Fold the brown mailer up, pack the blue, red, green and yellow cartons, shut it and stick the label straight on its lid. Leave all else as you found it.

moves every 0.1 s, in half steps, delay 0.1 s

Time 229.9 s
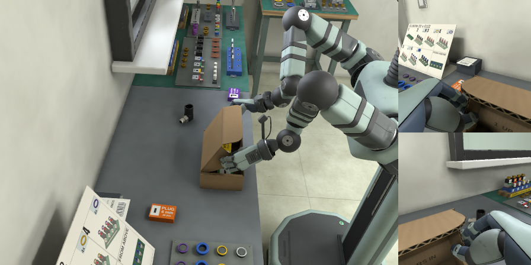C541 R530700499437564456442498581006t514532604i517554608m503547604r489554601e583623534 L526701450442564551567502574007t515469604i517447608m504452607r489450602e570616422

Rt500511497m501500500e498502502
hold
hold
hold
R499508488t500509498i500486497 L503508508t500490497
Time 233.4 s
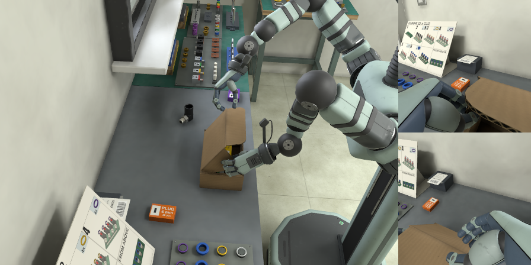C541 R528675486521572434405532505026t513520604i518559605m503559605r489559602e598612554 L527702448444564552568501573004t516469604i519450607m504455606r489450602e570616422

R519514494502502516500t500491500i500509500m500508500r500508500
R525518495502502520500r500507500
R523520495500502520500
R517522496500502514500
R510524497501502508500
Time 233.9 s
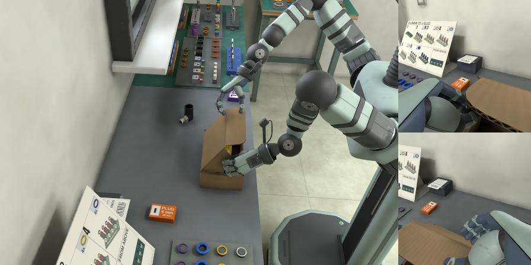C541 R531680484509575435402518507043t513511604i518567605m503567605r489568602e601611557 L527702448444564552568501573004t516469604i519450607m504455606r489450602e570616422

R506526499
R504526498500500502500
R504518498
Rt499501500 Lt500490497i498514496m500502499
Rr499497500
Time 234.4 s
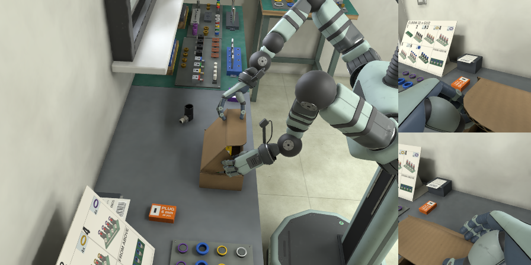C541 R532685484506576435401514508045t513510604i518568605m503567605r490570602e599613558 L527703448444564552568501573004t516469604i519450607m504455606r489450602e570616422

hold
Lt501492497i499511497
Rr499496501 Lt500497499i500504499m500501500
Lt501500500i500499500m500499500
Rt499501500r499496501 Lt500501500r500499500
Li500498500m500498500r500498500
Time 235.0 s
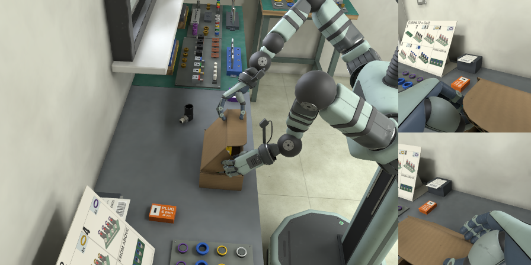C541 R532685484506576435401514508044t513511604i518568605m503567605r490569602e599613557 L527703448444564552568501573006t516471604i518450607m504455606r489450602e570616422

L502500500i500498500m500498500
Lt500501500i500493501m500496500r500497500
Lt500506500i500491499m500492500r500493500
Rr500498499 Lt498511500i500485497m500489499r500490500
Lt498512500i500489496
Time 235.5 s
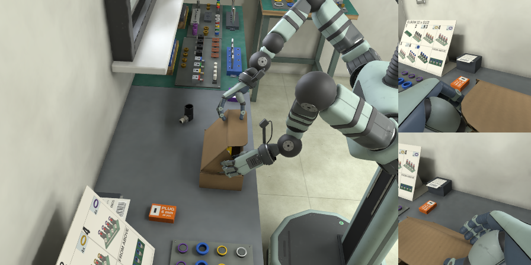C541 R532685484506576435401514507043t512511604i518568605m503567605r489567603e599613557 L527703449444564553569500573015t515475604i518445608m503449606r489444602e570616421

Lt498506500i500496498
Lt499501500i500502500r500500501
R502500500t501500500 Lt499498500
Lt499497500r500503500
Rr500499500
Li500501500
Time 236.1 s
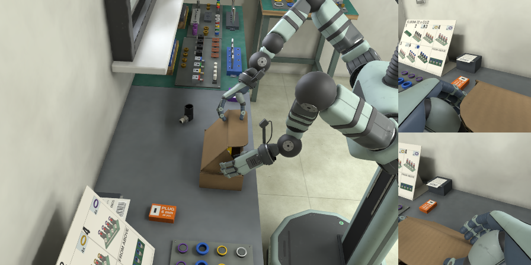C541 R532685484507576435401515507043t513511604i518568605m503567605r490567602e599614558 L527703449445564553569500572028t513482604i518441605m503442605r489439602e570616421

Rr499500500 L502498498t500499500
Rt499500500 L502498496
L504500496
Rr500500501 L521500494e505494525
L536498488e515484546
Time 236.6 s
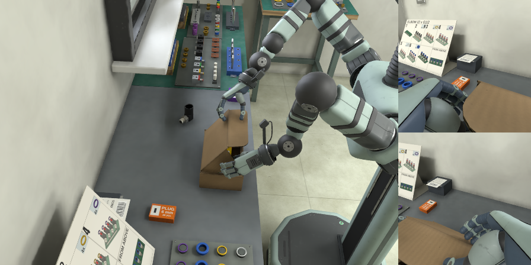C541 R532685484507576435401515507043t513511604i518568605m503567605r489567602e599614558 L527703448444564553569500573026t513480604i518441605m503442605r489441602e570616420

L529492475496508498500e513478477
L512490463494518495500
L501490458494524495500
Rr500500499 L499492458492524499500
L500490464492524501500
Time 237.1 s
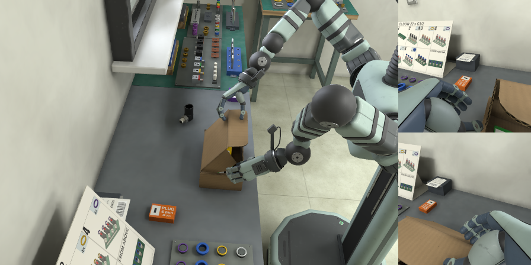C541 R532685484507576435401515507044t513511604i518568605m503567605r489568603e599614558 L532702440453568556577500563027t513481604i518441605m503442605r489441602e574613402

L501488470492524501500
L505488474492526503500
Rt500499500 L508492479489532509500
L510496481486536515500
L504496480486538518500
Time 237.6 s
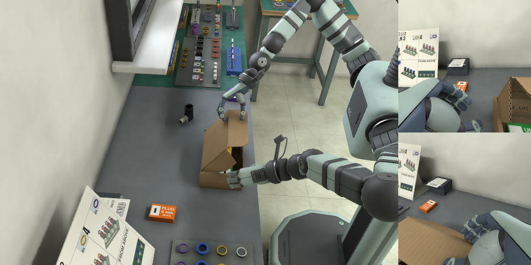C541 R532685484507576435401515507044t513511604i518568605m503567605r489568602e599614558 L533700433465572560590508543026t513480604i518441605m503442605r489441602e593633359

L496496483484542520500
L492498485481544522500
L489500487483544524500
L489500489483544524500
Rt499500500 L489500489483542524500
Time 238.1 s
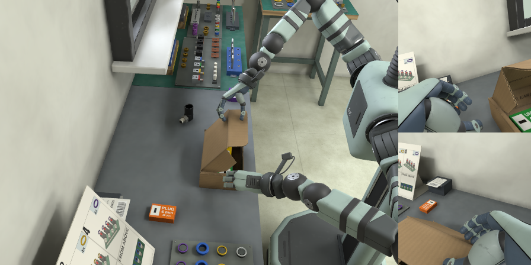C541 R532685484507576435401515507044t513511605i518568605m503567605r489568602e599614558 L531700428475575561596529504026t513480604i518441605m503442605r489441602e611657346

L489500491483542524500
L489500493483544524500
L489500493483544524500
L489502495483544524500
L487502494483544522500
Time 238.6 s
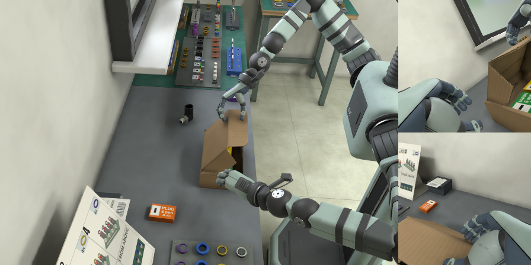C541 R532685484507576435401515507044t513511605i518568605m503567605r489568602e599614558 L528701425482579558580546462026t513480604i518441605m503442605r489441602e611657346

L486502496485542522500
L484502498485542522500
Rt499501500 L482504500483544522500
L477504503484544520500
L473506509484544518500
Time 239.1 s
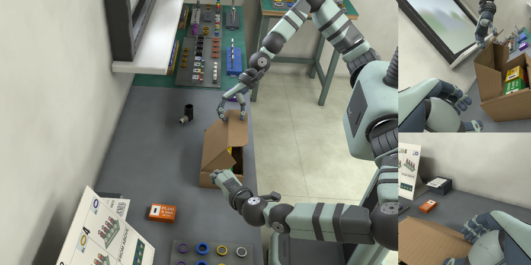C541 R532685484507576435401515507044t513511605i518568605m503567605r489568602e599614557 L523702424487585552547551428026t513480604i518441605m503442605r489441602e598645352

L464510518484544516500
L452516529484542512500
Rt498501500 L443520542485536506500
L438522551486528500500
L435524555488524497500
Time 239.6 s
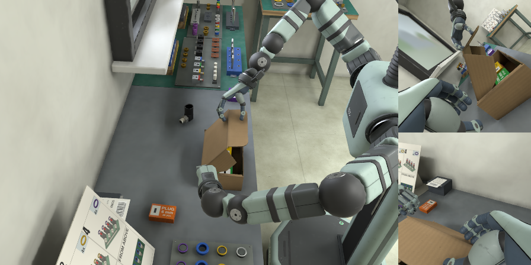C541 R532685484507576435401515507044t513511605i518568605m503567605r489568602e599614558 L512706429495590544514544411026t513480604i518441605m503442605r489441602e577643369

L437524555491522495500
L462516536492514497500
L486504513
hold
Rt499500499
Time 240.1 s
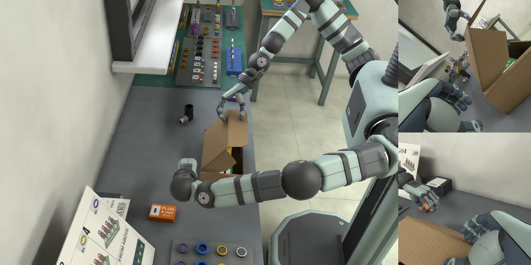C541 R532685484507576435401515507043t512512605i518568605m503567605r489568602e599613557 L499711440505593537500537407026t513480604i518441605m503442605r489441602e563654388

hold
Rt501499500
hold
L505502513t500503500i500496500m500496500r500497500
Rr500499501 L506510535t500507500i500493500m500493500r500493500
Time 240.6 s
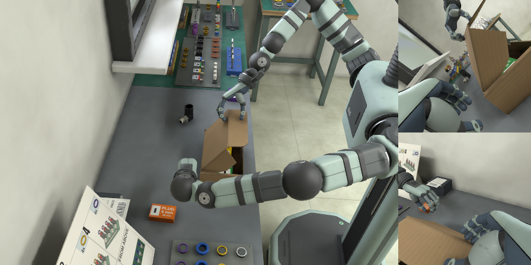C541 R532685484507576435401515507044t512511604i518568605m503567605r489569602e599613558 L499711440504593537501537407026t513480604i518441605m503441605r489441602e563654388

L508516555t500510500i500490500m500490500r500490500
L507520561t500512500i500489500m500489500r500489500
L507520561t500512500i500488500m500488500r500488500
L507520557t500510500i500490500m500490500r500490500
L508520553t500507500
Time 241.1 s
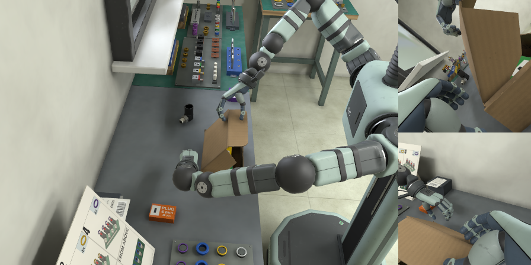C541 R532685484507576435401515507044t512511604i518568605m503567605r489568603e599613558 L500716454504593537500537407055t513494605i518426605m503427605r489426602e561655394

L510520550
Rr500499499 L511518544
L514518538
L517516528
L520512514
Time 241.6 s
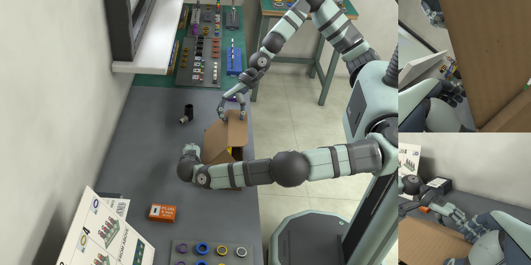C541 R532685484507576435401515507044t512511604i518568605m503567605r490568602e599613558 L502722466504593537500537407065t513500604i518422605m503422605r489422602e559658400

L516508504
L510502499
hold
hold
R512512499501500522500e496516514
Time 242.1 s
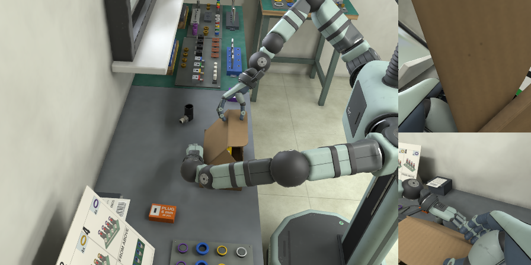C541 R532685484507576435401515507044t513511604i518568605m503567605r490568602e599613558 L505723467504593537500537407065t512500604i518422605m503422605r489422602e559657400

R522524499503500543500
R526530499504500551500
R524532499504500553500t500501500
R520534498502500551500r500500501 Lt501499500
R514536498503500547500t499501500
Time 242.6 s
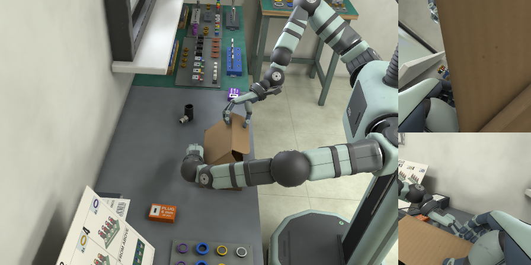C541 R536692483478575437403477506044t513511604i518568605m503567605r490568602e597620563 L505723467504593537500537407065t512500604i518422605m503422605r489422602e559657400

R508538501502502536500
R502540502503502529500
R496540504501502522500
R496538502500502518500t497502500 Lt501500500
R506536501500500518500
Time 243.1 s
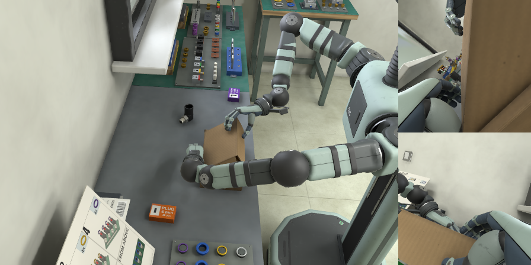C541 R536701483458567438413451506045t515510605i518568605m503567605r490568603e590642567 L505723467504593537500537407064t512499604i518422605m503422605r489422602e559657400

R516534500502500520500t496503500r500499499
R520530500503502510500 Lt502501500
R522524499502504496500t496504500
R525516497505504478500
R529512493508502467500t496502499m500496500r499492500
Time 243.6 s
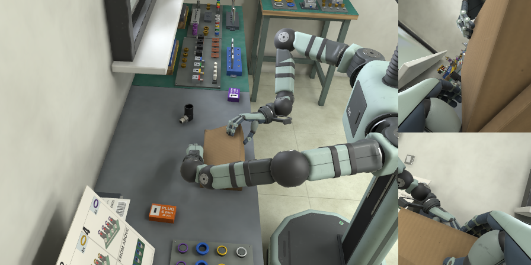C541 R540707483453565440416446507046t513512605i518568605m503573605r490575602e587657566 L505723467504593537500537407065t513499604i518422605m503422605r489422602e559657400

R527512493510504465500t498502499m500499500r499497500
R517510494512506467500t501506499i500497500r500498500e499390458 Lt499500500
R511516495516506468500t503506500i500495500m500501500e492388429
R506522501516506470500t502497501i500500501m500497500r500493500e492408416
R506530503513506473500i500502500r500492500e490444426
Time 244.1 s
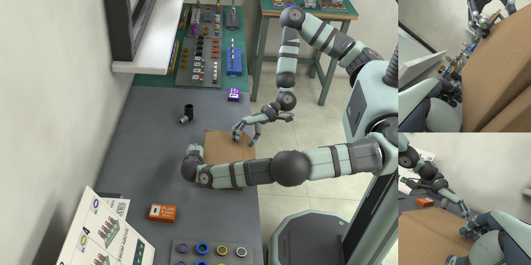C541 R545711481473582449404472506038t512517604i518565605m503571605r490575602e587632557 L505723467504593537500537407065t513500604i518422605m503422605r489422602e559657400

R504528502510506479500m500498500r500491500
R506520503r499491501
R508518503501500492500r498490501
Rr497488501
Rr497487500
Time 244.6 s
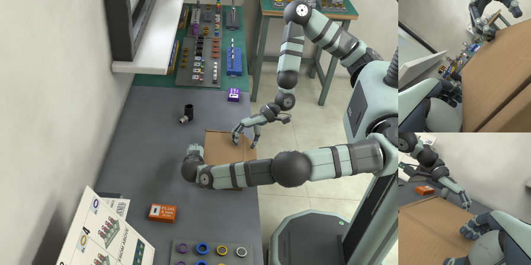C541 R545713482479587455402480508044t512511605i518568605m504568605r492574602e586623546 L505723467504593537500537407065t513500604i518422605m503422605r489422602e559657400

R510510501r496486500
R518494500r496486500
R524478501r496485500
R526466499r498488499
R518466498r500498500
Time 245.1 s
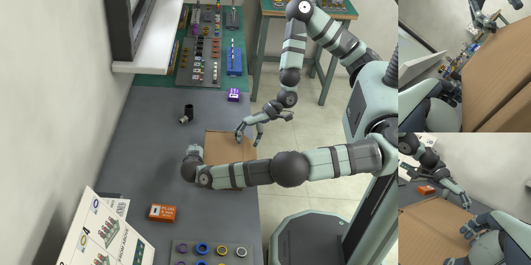C541 R548710482481587455402482507044t512511605i518568605m503568605r488561602e588620546 L505723467504593537500537407065t513500604i518422605m503422605r489422602e559657400

Rr501505500
R504496500r500507500
Rr501508500
Rr501508500
R502488500r501505500
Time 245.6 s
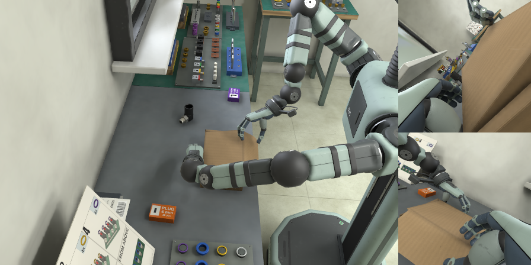C541 R549707482482587454402483508044t512511605i518568605m503568605r489566602e591616546 L505723467504593537500537407065t513500604i518422605m503422605r489422602e559657400

R504470498r500501500
R504456498
R504454500498500502500
R498456502492498501500
R489458505486496502500
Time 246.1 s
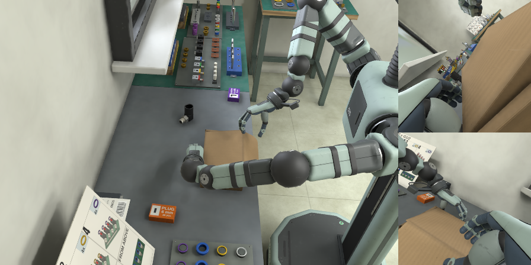C541 R550698482481586453402482508044t512511605i518568605m503568605r489568602e596610546 L505723467504593537500537407065t513500604i518422605m503422605r489422602e559657400

R479460508479496506500 L502500502
R475466511473496507500
R479476510477496505500
R489486507
R500494500498498502500
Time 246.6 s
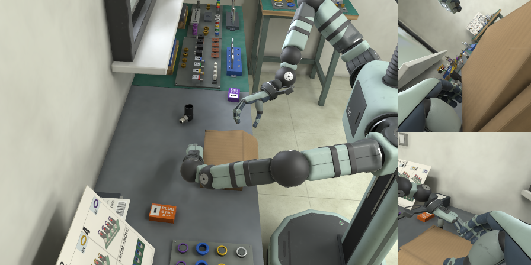C541 R544690483480576438402480508044t512511605i518568605m503568605r489568602e600616562 L505723467504593537500537407065t513500604i518422605m503422605r489422602e559657400

hold
R502500498
hold
R510508499499500508500
R527520495500500520500
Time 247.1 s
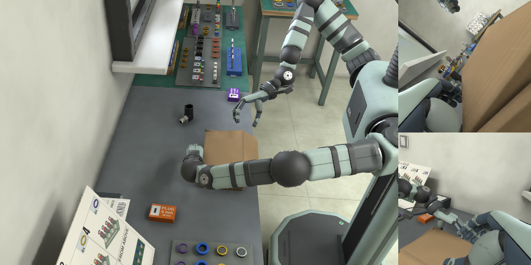C541 R544689483479575437402479507044t512511605i518568605m503568605r489568602e601617563 L505723467504593537500537407065t513500604i518422605m503422605r489422602e559657400

R537528492501500530500
R537528492501500530500
R530524497501500524500
R527518495502500520500
R525516497500500518500
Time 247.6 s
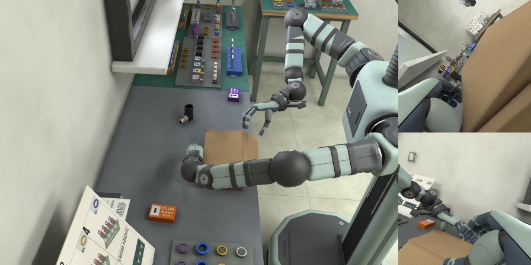C541 R551696481463569438410457506044t512511605i518568605m503568605r489568602e595639571 L505723467504593537500537407065t513500604i518422605m503422605r489422602e559657400

R523518497500500518500
R522522499501500522500
R527530497501500530500
R533538496502502538500
R529546497503504545500e545624475
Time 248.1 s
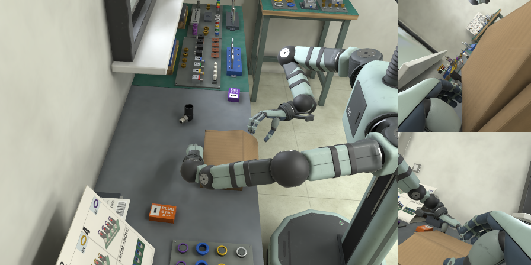C541 R557702481450561439420440505044t512511605i518568605m503568605r489568602e595677571 L505723467504593537500537407065t513500604i518422605m503422605r489422602e559657400

R516552498502504549500e556596486
R500558498502502549500e553574490
R488560499502500549500e546562485
R480542500503500541500e534544486
R476510501501500524500e519522494
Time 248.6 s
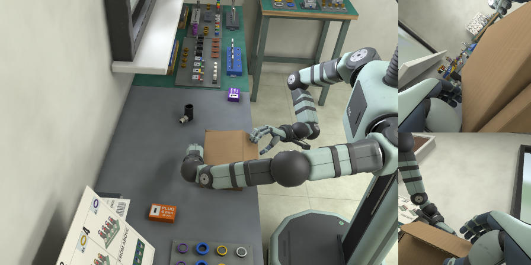C541 R557716481428536441453412504044t512511605i518568605m503568605r489568602e608702566 L505723467504593537500537407065t513500604i518422605m503422605r489422602e559657400

R474486501500500514500e510506503
R473480503501500510500e507502505
R481482504501500506500e506498505
hold
R500496500
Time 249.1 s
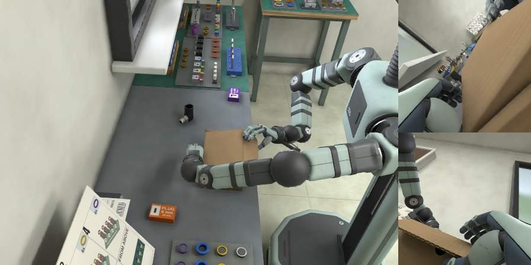C541 R551713481424529442463407503044t512511605i518568605m503568605r489568602e612706566 L505723467504593537500537407065t513500604i518422605m503422605r489422602e559657400

hold
hold
R502482500500500498500
R502466498499500494500
R502460500499500490500
R498460500499500490500
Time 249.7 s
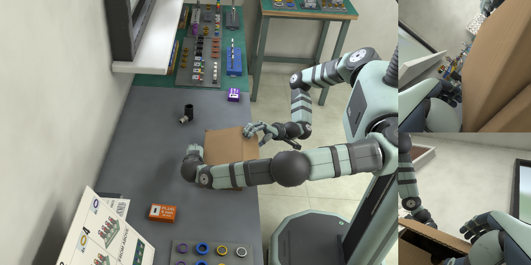C541 R551709481425531441460409504044t512511605i518568605m503568605r489568602e611704567 L505723467504593537500537407065t513500604i518422605m503422605r489422602e559657400

R496460502499500490500
R494460501499500490500
R492460501499498490500
R492464501499500492500
R496478500
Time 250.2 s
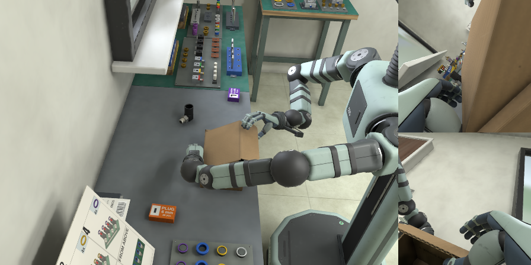C541 R549699481429538441451413504044t512511605i518568605m503568605r489568602e608698571 L505723467504593537500537407065t513500604i518422605m503422605r489422602e559657400

R500490500
hold
hold
R494484499498500496500
R486470498499502490500
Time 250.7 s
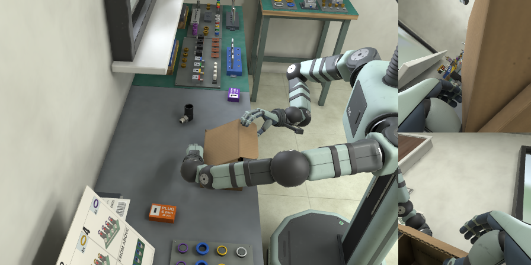C541 R548697481429539441450414504044t512511605i518568605m503568605r489568602e607696571 L505723467504593537500537407065t513500604i518422605m503422605r489422602e559657400

R482464500499502488500e485474508
R482464502499500490500e487470511
R484462502499500490500e484464512
R488466503499500488500
R510478499499500488500t500500499
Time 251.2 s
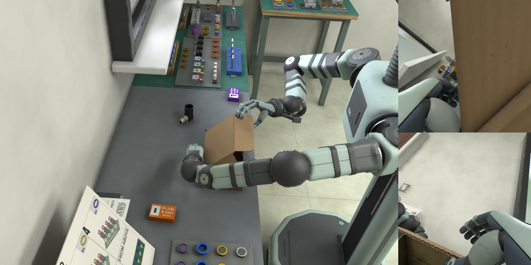C541 R543688482433545441441419506044t512511605i518568605m503568605r489568602e604689573 L505723467504593537500537407065t513500604i518422605m503422605r489422602e559657400

R530490497500500484500
R533490496497498473500
R521482494496498465500
R509482495498498468500
R500486496499498474500
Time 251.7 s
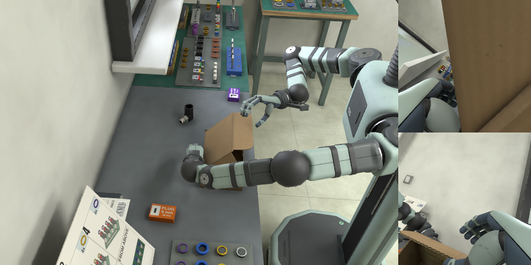C541 R548684481445558440424435507044t512511604i518568605m503568605r489568602e601680576 L505723467504593537500537407065t513500604i518422605m503422605r489422602e559657400

R498490500499500478500
R498492502498500480500
R496494502499500478500
R490494503497500470500
R483494506498500464500e493408473
